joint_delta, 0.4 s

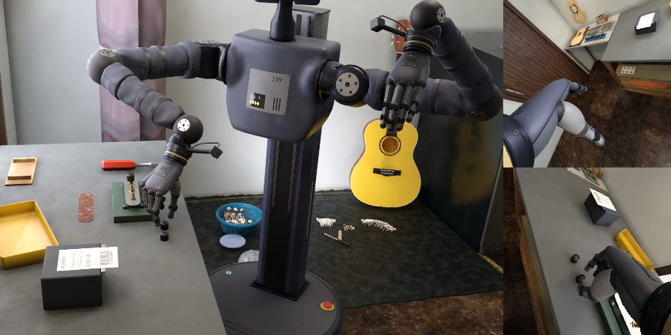R joints 94 27 -109 111 49 -77 102, 529 -65 30, 0 0 -100, 99 -13 0, 19, tips 15 23 124, 15 71 126, 6 44 74, -10 40 66, -22 39 60. L joints 18 92 30 117 97 -99 29, 374 410 346, 0 0 -100, -100 0 0, 96, tips 15 12 123, 21 -106 124, 4 -106 125, -13 -107 122, -28 -104 102. Torso joints 587. Camera 1607 669 740, -83 -39 -40, -45 89 6

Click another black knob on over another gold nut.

R483497494493481506507501t500500500i500500500m500500500r500500500l500500499
